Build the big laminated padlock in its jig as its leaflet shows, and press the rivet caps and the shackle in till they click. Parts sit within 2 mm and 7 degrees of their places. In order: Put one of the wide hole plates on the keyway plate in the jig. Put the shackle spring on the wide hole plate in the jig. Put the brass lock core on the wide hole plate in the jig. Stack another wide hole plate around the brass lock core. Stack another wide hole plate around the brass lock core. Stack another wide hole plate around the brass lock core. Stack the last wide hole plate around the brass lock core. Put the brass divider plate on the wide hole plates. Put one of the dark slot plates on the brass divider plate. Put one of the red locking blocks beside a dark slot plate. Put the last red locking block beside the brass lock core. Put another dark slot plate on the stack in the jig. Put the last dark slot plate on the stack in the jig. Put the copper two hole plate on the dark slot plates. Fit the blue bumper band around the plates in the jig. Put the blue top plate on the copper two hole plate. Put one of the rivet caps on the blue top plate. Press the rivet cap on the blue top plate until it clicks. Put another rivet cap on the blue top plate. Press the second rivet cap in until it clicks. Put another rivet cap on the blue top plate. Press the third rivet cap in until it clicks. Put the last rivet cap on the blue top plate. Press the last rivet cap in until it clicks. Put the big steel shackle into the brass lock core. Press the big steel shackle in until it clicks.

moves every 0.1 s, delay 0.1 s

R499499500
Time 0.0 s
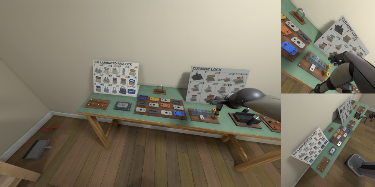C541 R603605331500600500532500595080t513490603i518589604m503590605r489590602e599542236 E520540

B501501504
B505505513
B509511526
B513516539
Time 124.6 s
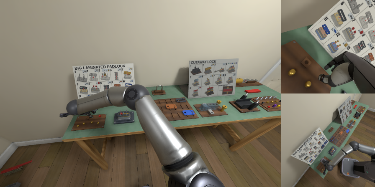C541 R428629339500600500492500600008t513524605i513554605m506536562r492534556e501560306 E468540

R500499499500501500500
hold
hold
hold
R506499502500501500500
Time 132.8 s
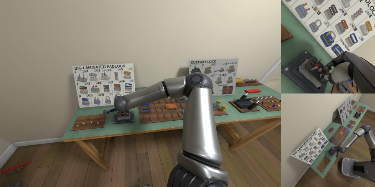C541 R479625342500600500492500600000t513531605i514549605m506538552r492536547e551551311 E468540

hold
hold
hold
Rt501509497i501492497
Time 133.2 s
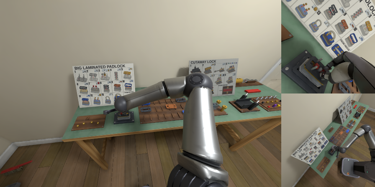C541 R479625342500600500492500600000t514531605i513550605m506538552r492536547e551551311 E468540

Rt500503499i500497499
Rt500499500i500501500
Rt500498500i500502500
Rt500497500i499504500
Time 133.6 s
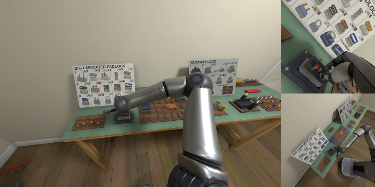C541 R479625342500600500492500600002t514530605i513551605m506538552r492536547e551551311 E468540

Rt500496500i499505500
Rt500495500i500505500m500499504r500499504
Rt499496500i499505500r500498505
Ri500504500m500499507r500498506
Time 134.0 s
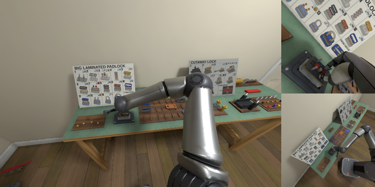C541 R479625342500600501492499600008t514525605i513555605m506537554r492535549e551551311 E468540

Ri500501500m500500504r500499505
R499499499t499499499
R498498499i500498500m499500502
R497495499t500499500
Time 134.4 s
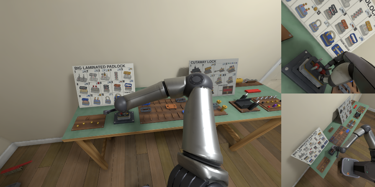C541 R479625342500600500492500600011t513524604i513557605m506537559r492534555e551551311 E468540

R498488499t500499500
R498481499m500500502
R499477499e506495496
R500478499
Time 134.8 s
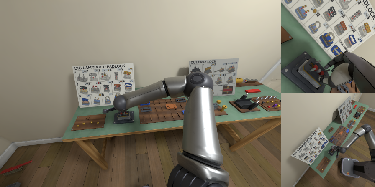C541 R479621342500600501492499600011t512523604i513556605m505536561r492534555e551549310 E468540

R500484499
hold
R499496499
hold
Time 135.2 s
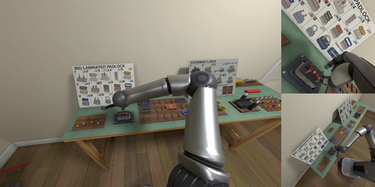C541 R479617342500600500492500600011t512523604i513556605m505536562r492534555e552548309 E468540

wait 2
Rt500499500i500501500m500500501
Rt500492502i500510502m500501510
Rt500481502i502520502m499510528
Rt500472499i505527499m498535540
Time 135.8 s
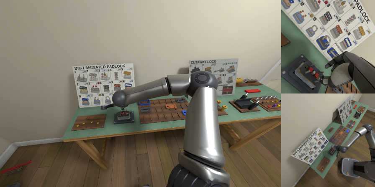C541 R479617342500600501492499600023t512515606i513566607m505537572r492534555e552548309 E468540

Rt500474497i505522497m498546533
Ri506515497m501544517
Rm502526503
Rm502512500
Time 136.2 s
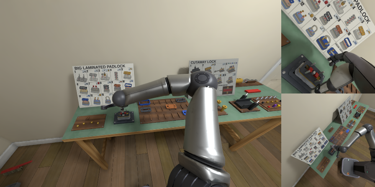C541 R479617342500600501492500600080t512491603i519589604m504585606r492534555e552548309 E468540

hold
hold
hold
R511499503t500513501i500492501m500492500
R524499508t500517501i500488501m500488500
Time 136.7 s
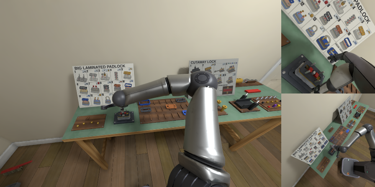C541 R479617342500600501492500600080t512492604i520588605m505588605r492534555e553549309 E468540

R541500514i500487501m500489500
R554502518t500505500i500489500m500489500
R562504522t500503500i500499500m500499500e560532484
R566505523t501509500i500497500m500497500
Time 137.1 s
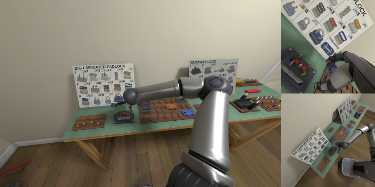C541 R494617348500600501492499600056t512505604i520574606m505575606r492534555e568554306 E468540

R567506523500499500500t500503500i500497500m500496500
R567508523t500504500i500497500m500497500
R567509523t500498500i500498500m500497500
R566510523i500499500m500498500
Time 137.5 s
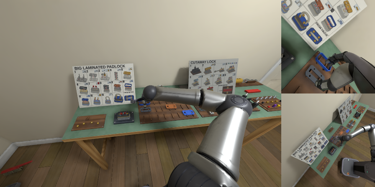C541 R515619356499600500491499600049t513510604i520572606m505572606r492534555e585570298 E468540

R566510523
R567509523500499499500i500499500e520557473
R567509523e514547475
R569509524
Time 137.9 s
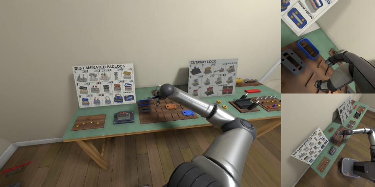C541 R536622364499600500490500599049t513509604i520571606m505571606r492534555e593589289 E468540

R569509524
R569508524
R568508524
R567508523
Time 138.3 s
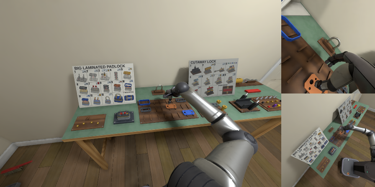C541 R558625373500600500490500599049t513509604i520571606m505571606r492534555e595596284 E468540

R566508523
R563508522500499499500
R554506519
R543504515
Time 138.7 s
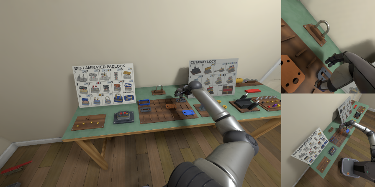C541 R578627380500600500489500599049t513509604i520571606m505571606r492534555e595595285 E468540

R527501509
hold
hold
hold
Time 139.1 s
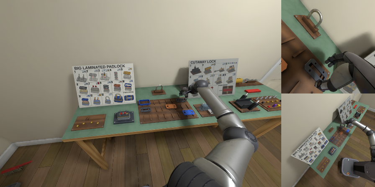C541 R585628383500600500489500599049t513509604i520571606m505571606r492534555e595593286 E468540

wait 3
R498500500
hold
R498500500
hold
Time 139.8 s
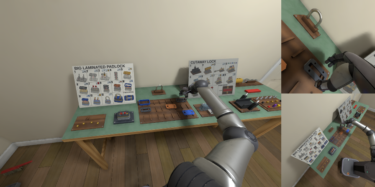C541 R584628383500600500489500599049t513509604i520571606m505571606r492534555e595593286 E468540

hold
R499506500
R499512500
R499517500
R499517499
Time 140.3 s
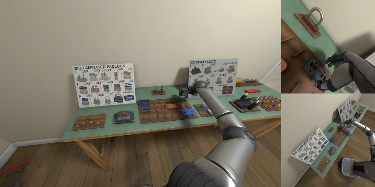C541 R584631383500600500489500599049t513509604i520571606m505571606r492534555e595593286 E468540

R499512499
R499507499
hold
hold
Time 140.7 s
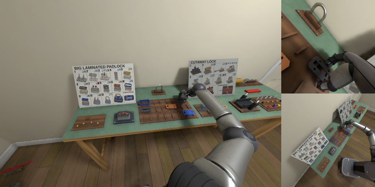C541 R584634383500600500489500599049t513509604i520571606m505571606r492534555e595594286 E468540

hold
Rt500504500i500496500m500496500
Rt500505500m500495500
Ri500495500m500495500
Rt500502500i500499500m500499500
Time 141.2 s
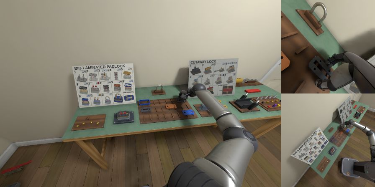C541 R584635383500600500489500599041t513513604i520567606m505566606r492534555e595594286 E468540

Rt500509499i499495499m500495499r500500499
Rt501517497i499491499m500491498r500500498
Rt502523495i499488498m500489497
Rt501514497i500494499m500493498r500500498
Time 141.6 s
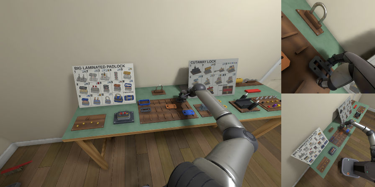C541 R584635383500600500489500599035t513516604i520563605m505564605r492534553e595594286 E468540

R499497499t501514497r500500498
R498488499t501520495i499492498m500491497r500500498
R494477498i499491498r500500498
R479473492t502522494i499488498m499488497r500500498
R462475486r500500498
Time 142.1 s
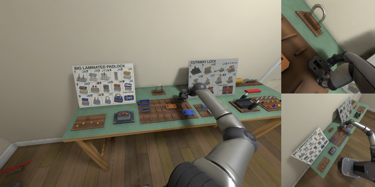C541 R583631383500600500489500599035t513516604i520564605m506564605r492534551e595593286 E468540

R447481480r500500498
R439486477r500501498
R436489476500500501500
R434490476
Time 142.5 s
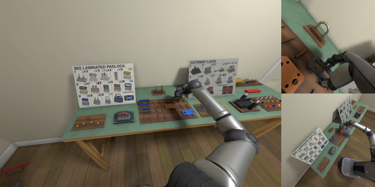C541 R568625377501600500489500599034t513516604i520563605m505564605r492534548e596594284 E468540

R434491476500499501500
R433491475t501522494r500501499
R434492475
R434491475
